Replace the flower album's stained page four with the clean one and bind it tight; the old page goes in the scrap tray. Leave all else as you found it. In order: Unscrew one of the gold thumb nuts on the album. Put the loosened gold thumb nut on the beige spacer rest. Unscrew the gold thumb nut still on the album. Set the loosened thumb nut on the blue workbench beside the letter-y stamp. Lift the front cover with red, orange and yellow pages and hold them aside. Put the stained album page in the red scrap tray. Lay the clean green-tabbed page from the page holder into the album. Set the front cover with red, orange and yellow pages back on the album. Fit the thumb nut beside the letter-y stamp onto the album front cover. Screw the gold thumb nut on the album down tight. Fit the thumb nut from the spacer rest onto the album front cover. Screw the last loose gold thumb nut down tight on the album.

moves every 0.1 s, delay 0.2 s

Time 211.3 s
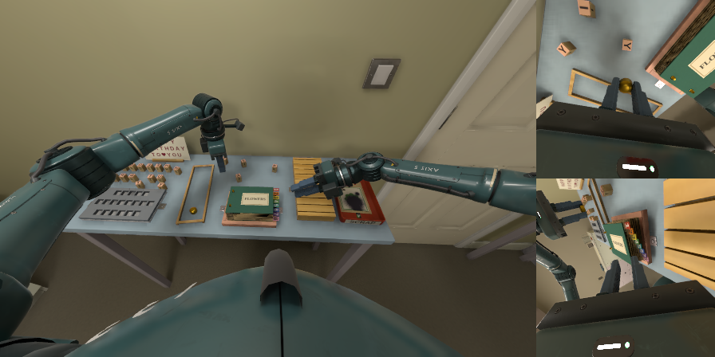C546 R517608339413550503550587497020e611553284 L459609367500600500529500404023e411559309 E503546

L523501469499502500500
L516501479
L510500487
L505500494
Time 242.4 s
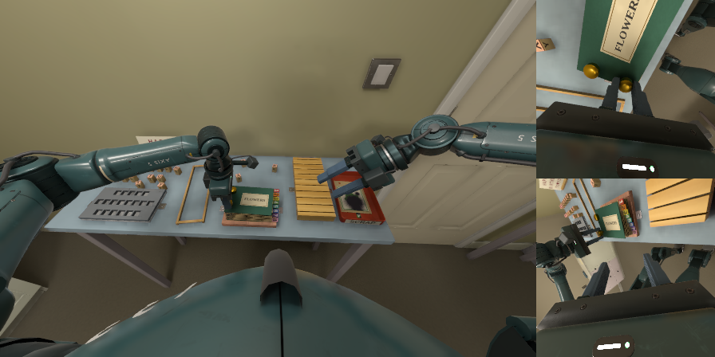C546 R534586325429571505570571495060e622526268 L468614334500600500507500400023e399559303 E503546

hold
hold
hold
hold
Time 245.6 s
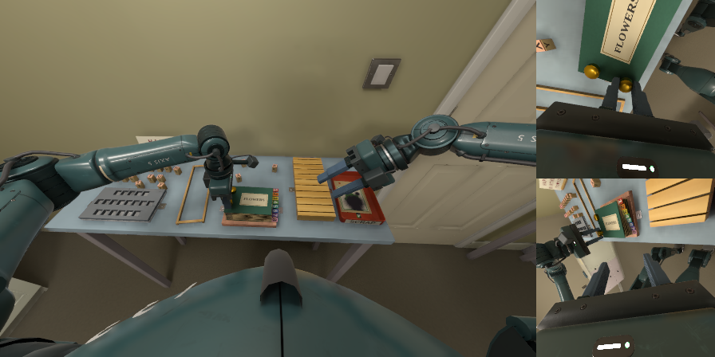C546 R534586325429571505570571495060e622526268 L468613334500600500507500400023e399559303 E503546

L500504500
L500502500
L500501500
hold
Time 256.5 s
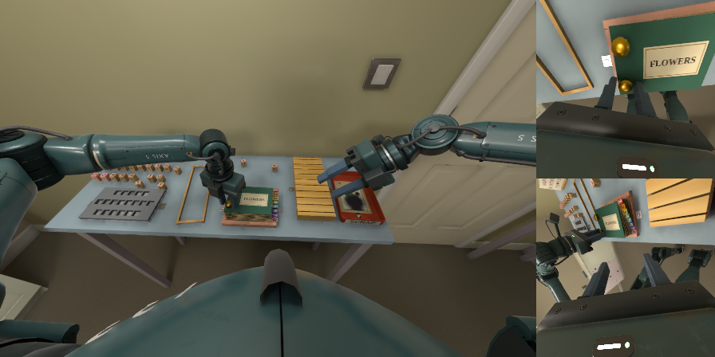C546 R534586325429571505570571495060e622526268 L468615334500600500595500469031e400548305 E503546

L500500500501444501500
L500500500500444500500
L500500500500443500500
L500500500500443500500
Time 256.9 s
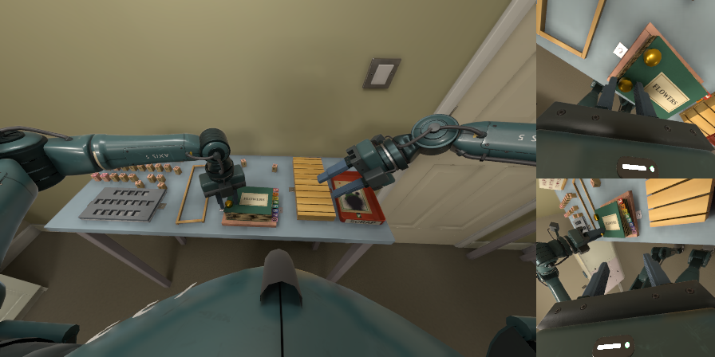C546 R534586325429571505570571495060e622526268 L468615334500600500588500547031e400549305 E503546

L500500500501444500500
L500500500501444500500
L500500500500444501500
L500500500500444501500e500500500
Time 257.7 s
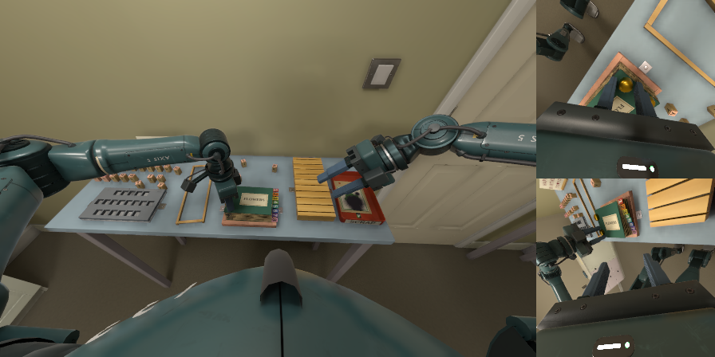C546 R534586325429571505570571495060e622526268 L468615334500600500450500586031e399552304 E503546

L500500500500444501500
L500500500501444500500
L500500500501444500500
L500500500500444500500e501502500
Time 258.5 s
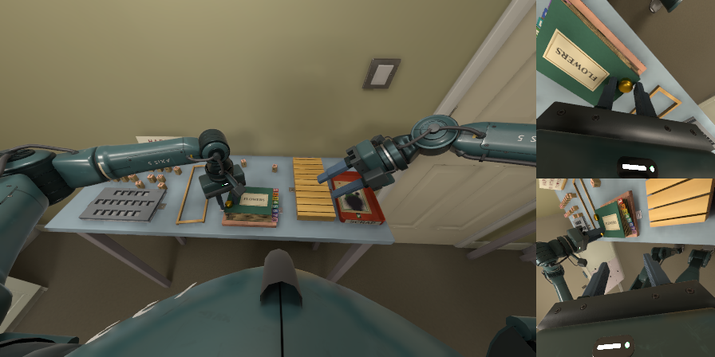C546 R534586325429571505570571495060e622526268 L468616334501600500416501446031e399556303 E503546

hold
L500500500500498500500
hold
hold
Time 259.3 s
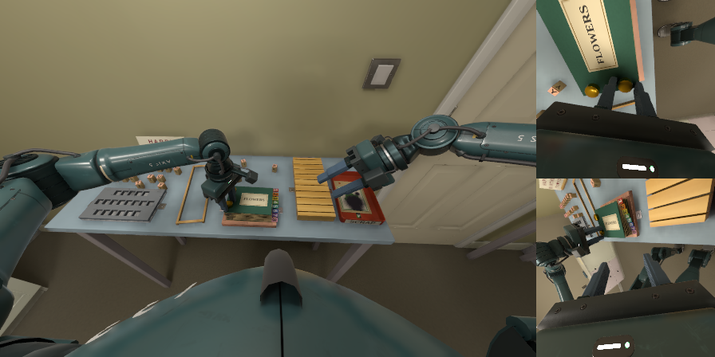C546 R534586325429571505570571495060e622526268 L468616334500600500453500412030e399558303 E503546

L500500500500553500500
L500500500500555500500
L500500500499556499500
L500500500499556499500e500492502
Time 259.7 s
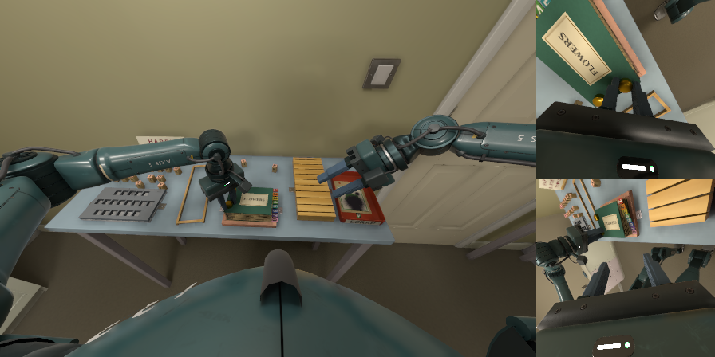C546 R534586325429571505570571495060e622526268 L468616334500600500416500445023e399557303 E503546

L500501500500556500500
L500501500500556500500
L500500500499556499500
L500500500499556499500
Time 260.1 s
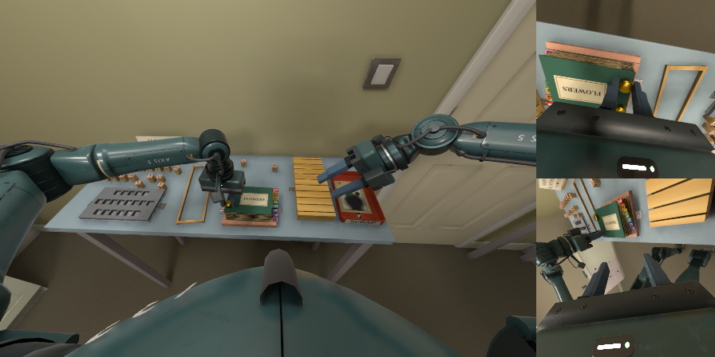C546 R534586325429571505570571495060e622526268 L468616334500600500402500522023e399554304 E503546

L500501500499555500500
L500501500499555500500
L500501500499556499500
L500501500499556499500e500493501
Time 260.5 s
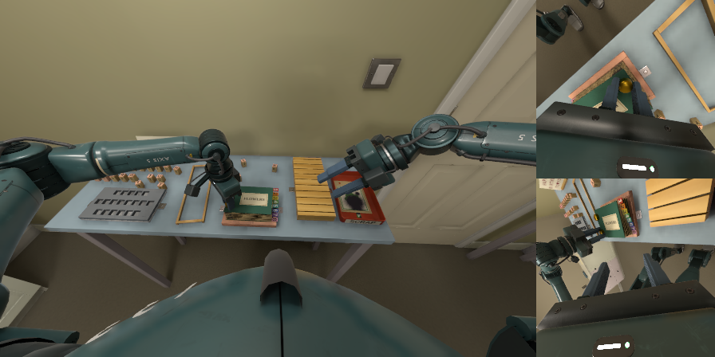C546 R534586325429571505570571495060e622526268 L468615334500600501448500585023e399553304 E503546

L500501500499556500500
L500500500499556500500
L500500500499556500500
L500501500499556500500
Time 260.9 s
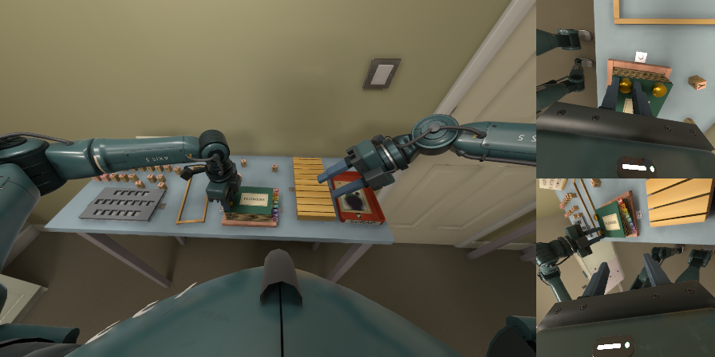C546 R534586325429571505570571495060e622526268 L468616334500600501524499597023e399550304 E503546

L500501500499556500500
L500500500499553501500
L500500500499543501500
L500500500499533501500
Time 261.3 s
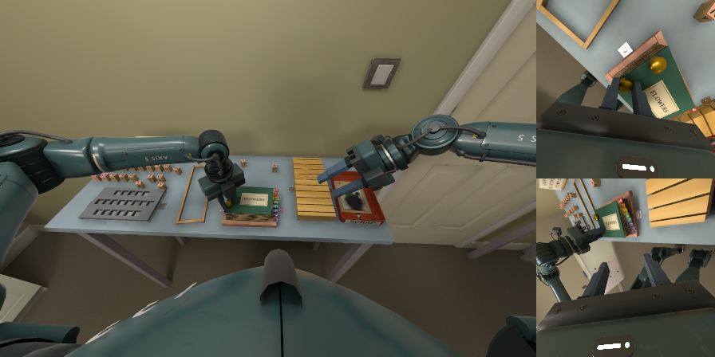C546 R534586325429571505570571495060e622526268 L468616334501600501587499550023e399549305 E503546

L500501499499527501500
L500501499499525501500
L500500500499525501500
L499500500500525501500
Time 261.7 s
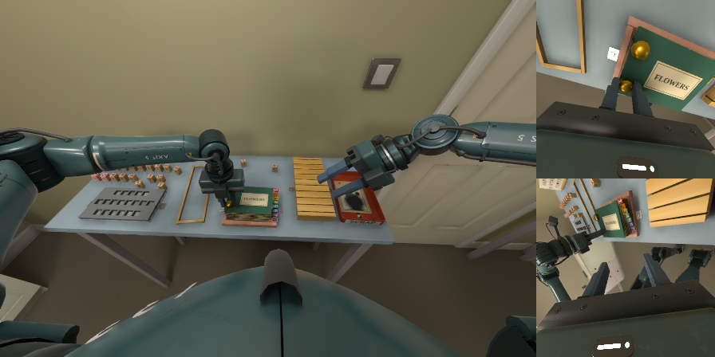C546 R534586325429571505570571495060e622526268 L468616334501600500600499500023e399549305 E503546

L499500500500526500500
L499500499500525500500e501495501
L500500500500517500500
hold
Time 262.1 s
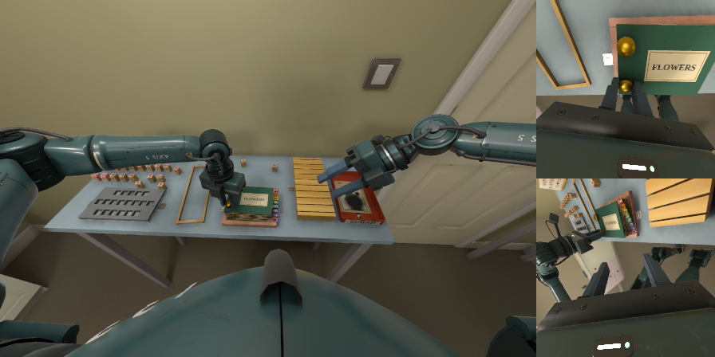C546 R534586325429571505570571495060e622526268 L468616334500600500594500466024e399548305 E503546

L500500500
hold
L500500500500502500527
hold
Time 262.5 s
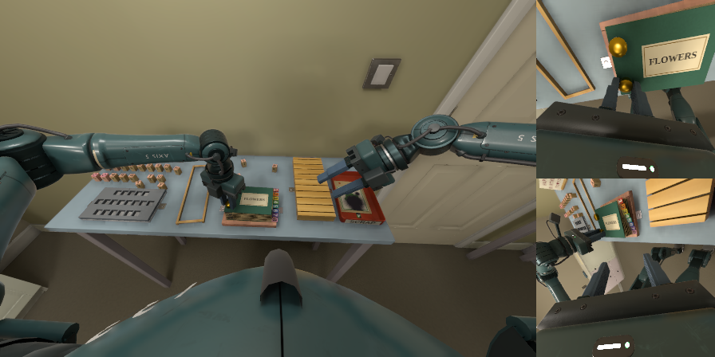C546 R534586325429571505570571495060e622526268 L468616334500600500589500454023e400547305 E503546

L500500500500501500500
hold
hold
hold
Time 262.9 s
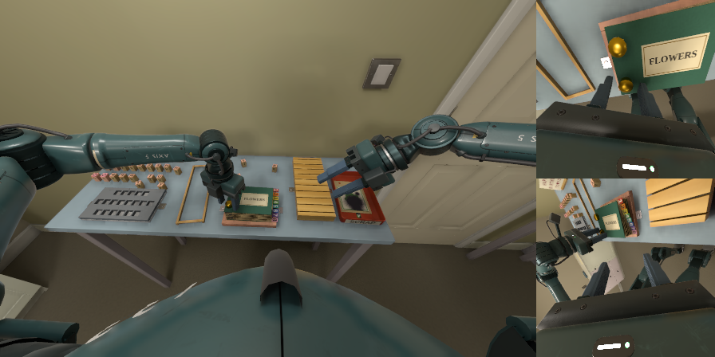C546 R534586325429571505570571495060e622526268 L468616334500600500588500452049e400547305 E503546

L500499500
L500492500
L499484500
L497475500
L493470501
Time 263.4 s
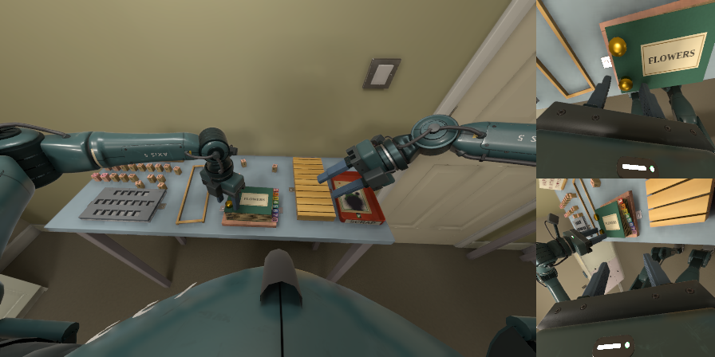C546 R534586325429571505570571495060e622526268 L468614334500600500588500452050e400547305 E503546

L485471501
L477475500
L468475500
L463472501
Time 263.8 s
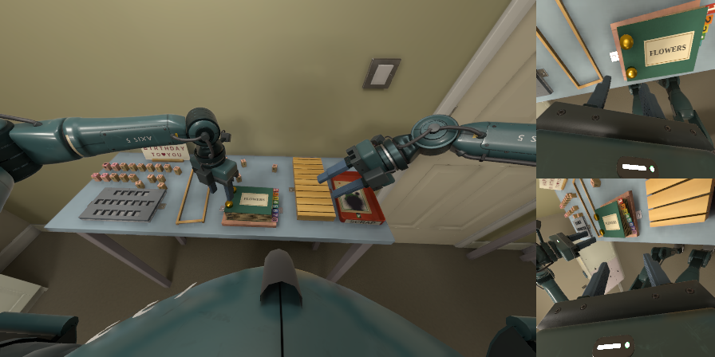C546 R534586325429571505570571495060e622526268 L463602334500600500588500452050e396542303 E503546

L464472501
L470476500
L480484500
L487490501
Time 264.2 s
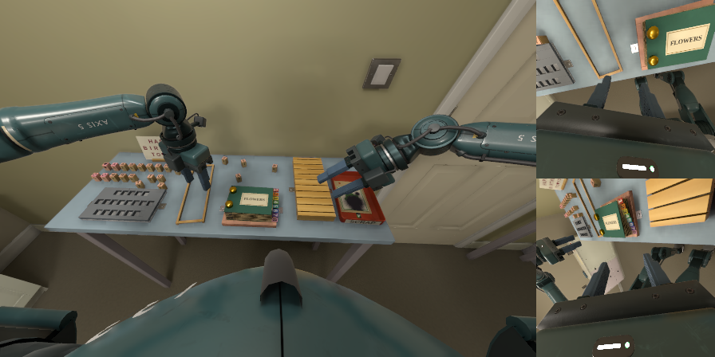C546 R534586325429571505570571495060e622526268 L449591334501600500588500452050e386538295 E503546

hold
hold
hold
L500500500
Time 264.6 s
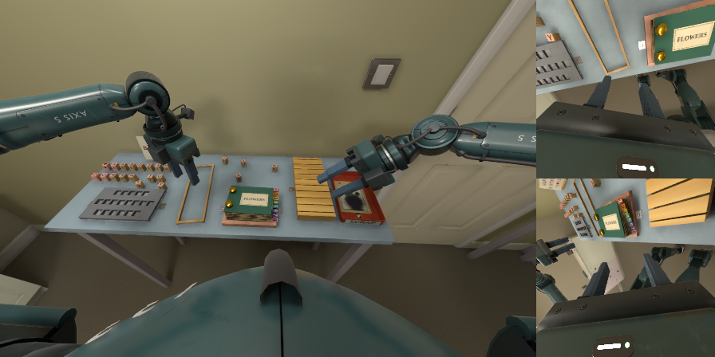C546 R534586325429571505570571495060e622526268 L444587334500600500588500452050e383536291 E503546

hold
hold
hold
hold
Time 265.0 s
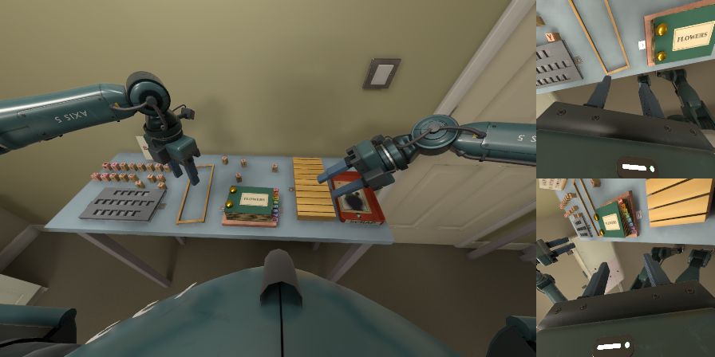C546 R534586325429571505570571495060e622526268 L444587334500600500588500452050e383536291 E503546

hold
hold
hold
hold
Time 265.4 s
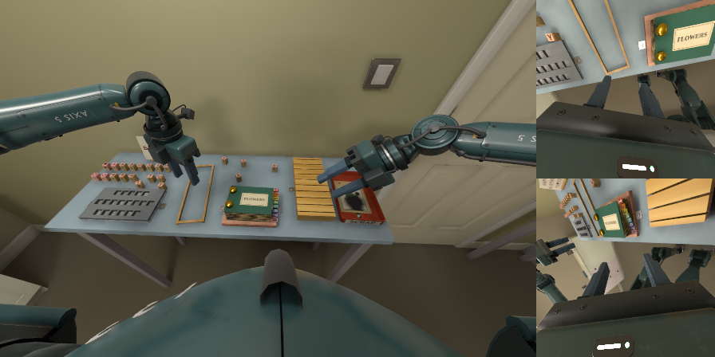C546 R534586325429571505570571495060e622526268 L444587334500600500588500452050e383536291 E503546

done
